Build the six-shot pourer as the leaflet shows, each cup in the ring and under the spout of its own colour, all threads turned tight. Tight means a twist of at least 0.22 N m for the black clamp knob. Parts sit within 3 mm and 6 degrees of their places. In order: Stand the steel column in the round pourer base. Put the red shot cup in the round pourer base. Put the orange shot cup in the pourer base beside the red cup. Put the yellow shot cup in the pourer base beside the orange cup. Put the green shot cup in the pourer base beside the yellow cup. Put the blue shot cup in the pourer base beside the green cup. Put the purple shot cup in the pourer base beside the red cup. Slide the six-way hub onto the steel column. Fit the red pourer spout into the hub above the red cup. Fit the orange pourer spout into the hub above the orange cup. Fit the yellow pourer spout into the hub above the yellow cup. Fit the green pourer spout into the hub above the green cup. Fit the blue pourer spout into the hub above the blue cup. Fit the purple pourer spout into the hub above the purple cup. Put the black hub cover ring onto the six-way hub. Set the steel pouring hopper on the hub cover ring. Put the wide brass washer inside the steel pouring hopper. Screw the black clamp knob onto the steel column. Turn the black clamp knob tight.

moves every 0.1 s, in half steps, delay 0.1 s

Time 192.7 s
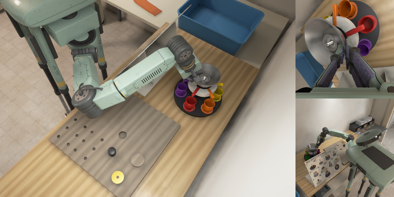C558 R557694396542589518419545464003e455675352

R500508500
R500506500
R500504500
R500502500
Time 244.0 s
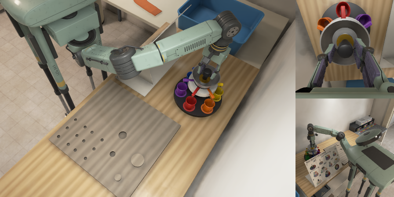C558 R570687401500600500414500551045e487655380

R500500500500392500500
R500500500500390500500
R500500500501392502500
R501500502501392502500
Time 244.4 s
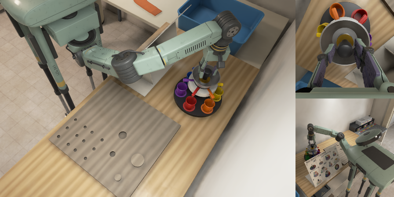C558 R570687401500600500403500476045e489658379

R500500500500390500500
R498500501500390500500
R498500501500392500500
R500500500500392500500
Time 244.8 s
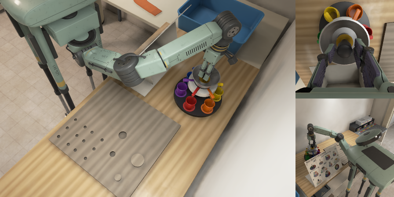C558 R570687401500600500449500414045e490661378

R500502500500392500500
R500500500500392500500
R500500500500392500500
R500500500500392500500
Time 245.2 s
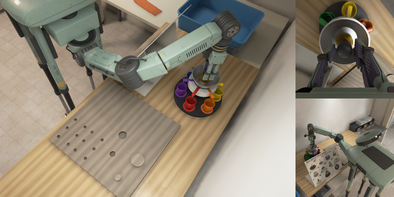C558 R570687401500600500525500403045e491664377

R500500500500392500500
R499500498498392501500
R499500498498392501500
R499500498501390502500e500500500
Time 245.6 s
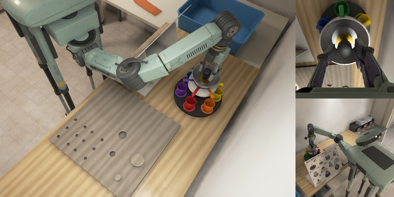C558 R570687401500600500585500448045e492666377

R500500500501390502500
R502500499500392500500e498498501
R502502499500398500500
R499500498500418500500
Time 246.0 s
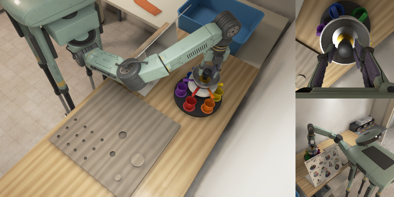C558 R570687401500600500597500524045e492666377

R500500500500442500500e500498500
R500500500500470500500
hold
hold
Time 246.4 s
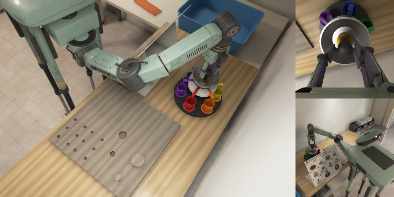C558 R570687400500600500583500556045e492666377

R500500500500500500478
hold
hold
hold
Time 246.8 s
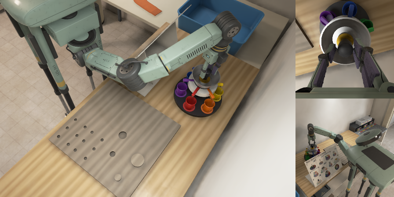C558 R570687401500600500582500557033e492666377

hold
hold
R499500498500508500500
R497500499500526500500
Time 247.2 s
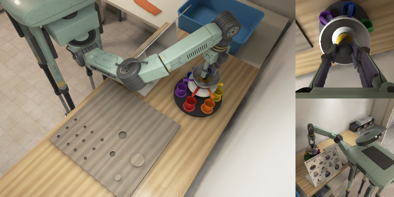C558 R570687401500600500583500556033e492666377

R497500499500552500500
R497500499500580500500
R498500501500600500500
R498500501500608500500
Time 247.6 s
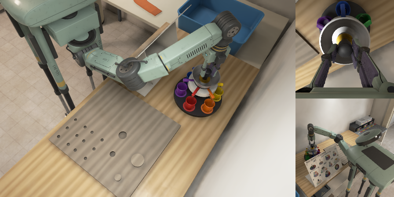C558 R570687401500600500599500517033e491664377

R498500501500610500500
R500500500500608500500
R500500500500608500500
R500500500500610500500
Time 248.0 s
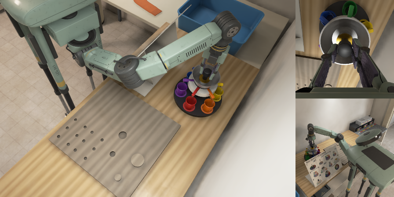C558 R570687401500600500581500441033e490661378

R500500500500608500500
R500500500500610500500
R502500499500608500500
R502500499500610500500
